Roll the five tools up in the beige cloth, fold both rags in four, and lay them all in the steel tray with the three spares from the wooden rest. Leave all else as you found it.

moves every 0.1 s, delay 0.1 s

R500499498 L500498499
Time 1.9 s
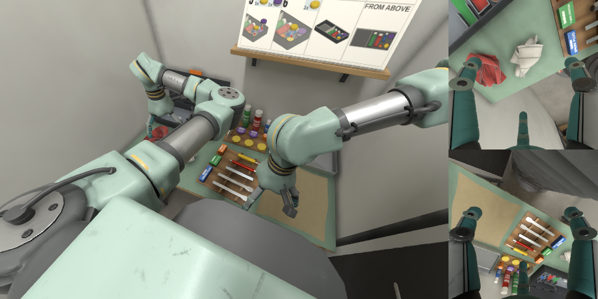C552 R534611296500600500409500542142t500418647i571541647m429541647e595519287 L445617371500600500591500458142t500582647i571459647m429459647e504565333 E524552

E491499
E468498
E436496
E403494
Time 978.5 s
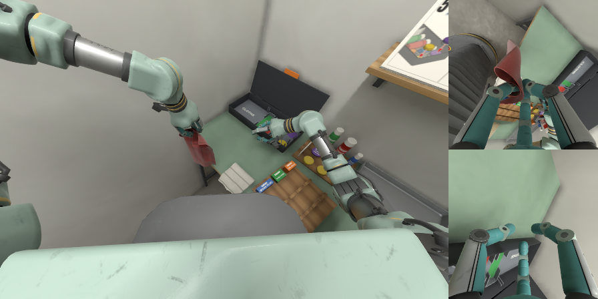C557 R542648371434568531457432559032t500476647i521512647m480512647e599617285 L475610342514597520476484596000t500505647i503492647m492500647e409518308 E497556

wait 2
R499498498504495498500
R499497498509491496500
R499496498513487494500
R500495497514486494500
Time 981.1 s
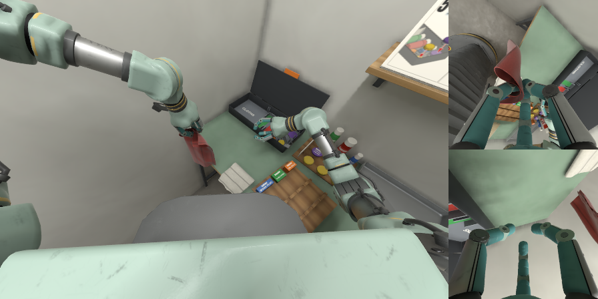C557 R542644369433568529426440471032t500476647i521512646m480512647e599617285 L475609342514597520476484596000t500505647i503492647m492500647e409518308 E497556

L498499497501507501500
L497499496501510501500e498502500
L495500496501512502500e495503499
L495500496501513502500e496505500
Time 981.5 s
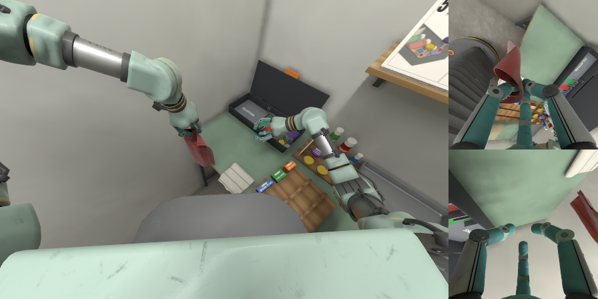C557 R542644369433568529426440471032t500476647i521512647m480512647e599616285 L474610341515597519485483597000t500505647i503492647m492500647e408518307 E497556

L495500496501513502500
L497500497501513502500
L497500497501513502500
L498500498500514502500
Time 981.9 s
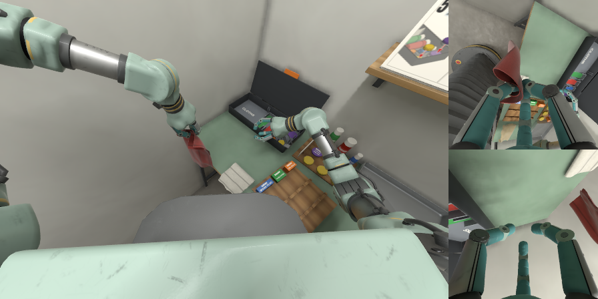C557 R542645369433568529426440471032t500476647i521512647m480512647e599617285 L473610341515597518499482598000t500505647i503491647m492501647e407519307 E497556

L498500498500514502500
L498502498500511501500
L499504499500507501500
L499506499500504501500
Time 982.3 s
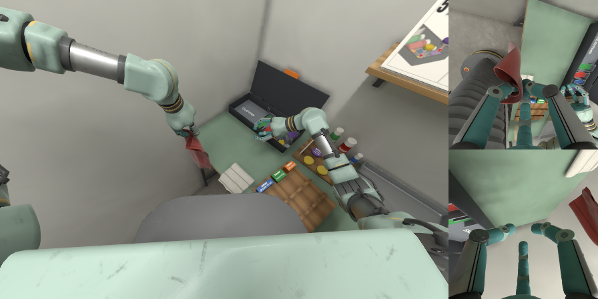C557 R542645369433568529426440471032t500476647i521512647m480512647e599617285 L472611340515598516513482598000t500505647i502491647m491501647e405521307 E497556

L500509499499503501500
L500511499
L500512500499502501500
L499511500
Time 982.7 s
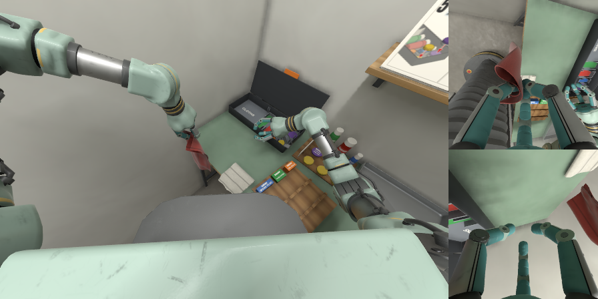C557 R542645369433568529426440471032t500476647i521512646m480512647e599617285 L473614340515598514516483597000t500505647i502491647m491501647e406523308 E497556

L499509500499501501500
L501507500
L503504501498500501500
L506502504498499502500
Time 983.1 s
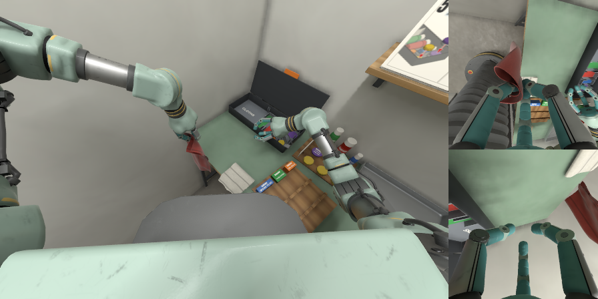C557 R542645369433568529426440471032t500476647i521512646m480512647e599617285 L473618341514598513518485597000t500505647i502491647m491501647e407526310 E497556

L510501507498498502500
L513500510498497502500
L515500511498497502500
L516499512498497502500
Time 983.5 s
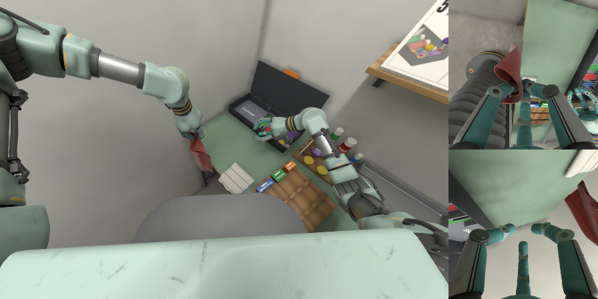C557 R542645369433568529426440471032t500476647i521512647m480512647e599617285 L476618344512599511516488598000t500505647i502492647m491501647e411526312 E497556

L517500513498497502500
L516500513498496502500
L515501511498495501500
L513501510498494501500
